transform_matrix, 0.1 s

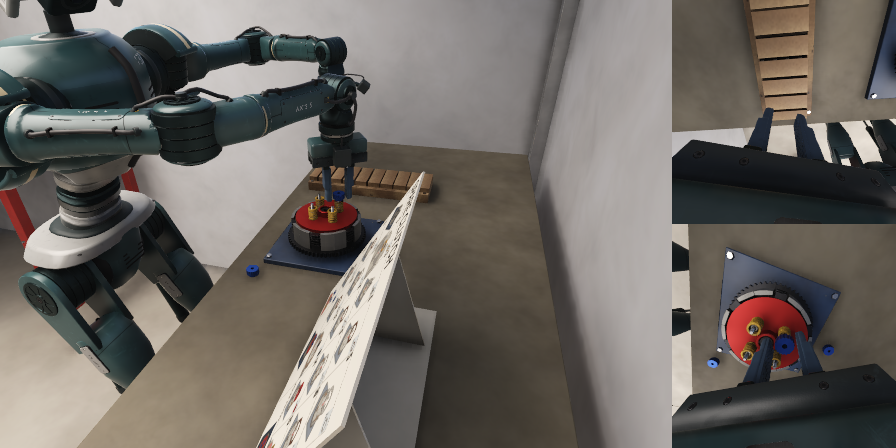R 487 120 115, 0 0 -100, 85 52 0, 32. L 395 394 138, 0 0 -100, -31 -95 0, 30. Base. Camera 723 -651 531, -26 81 -52, 96 28 -3
right matrix: -0.523 0.853 -0.003 0.487 0.853 0.523 -0.005 0.120 -0.002 -0.005 -1.000 0.115; gripper: 0.032
left matrix: 0.952 -0.307 -0.003 0.395 -0.307 -0.952 0.001 0.394 -0.003 0.000 -1.000 0.138; gripper: 0.030
base: 0.000 0.000 0.000

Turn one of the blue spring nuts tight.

right matrix: -0.879 0.477 0.000 0.487 0.477 0.879 -0.005 0.120 -0.002 -0.005 -1.000 0.115
